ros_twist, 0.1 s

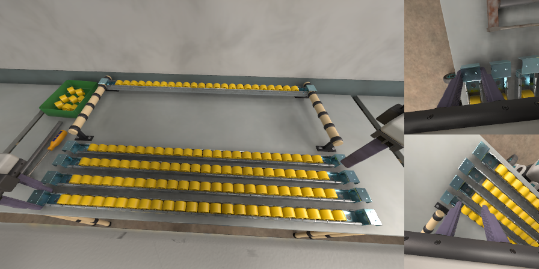R 362 -402 137, 0 1 -100, -50 86 0, 47. L 241 499 22, 0 0 -100, 100 0 0, 40. Base. Head 3 54. Camera 143 4 524, 58 3 -81, 5 -100 0

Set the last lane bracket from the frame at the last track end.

right_twist: {linear: {x: 0.000, y: 0.000, z: 0.000}, angular: {x: 0.00, y: 0.00, z: 0.00}}
right_gripper: {position: 0.047}
left_twist: {linear: {x: 0.000, y: 0.000, z: 0.000}, angular: {x: 0.00, y: 0.00, z: 0.00}}
left_gripper: {position: 0.055}
cmd_vel: {linear: {x: 0.000, y: 0.000}, angular: {z: 0.00}}
head: {pan: 0.00, tilt: 0.00}
